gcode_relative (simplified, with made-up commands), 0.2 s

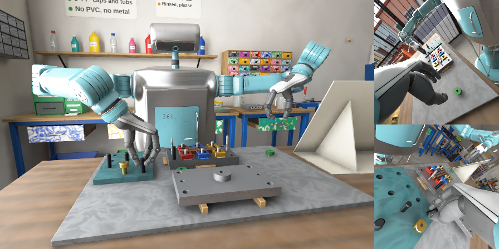R 516 -143 939, 0 0 -100, -26 97 0, 4, tips 15 35 125, 24 52 125, 6 55 125. L 429 306 1035, 0 0 -100, -8 100 0, 41, tips 15 -18 124, 23 -74 126, 7 -74 125. Base. Camera 1033 -118 1136, -96 18 -19, 18 98 0

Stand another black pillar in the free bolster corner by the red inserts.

T1 G91 G1 X0.0 Y0.0 Z7.8 A0.0 B0.0 C0.0 S0.4
T1 M100 (thumb) 0.4 4.3 -1.1
T1 M100 (index) -0.7 -1.3 -0.3
T1 M100 (middle) -0.1 -1.5 -0.6
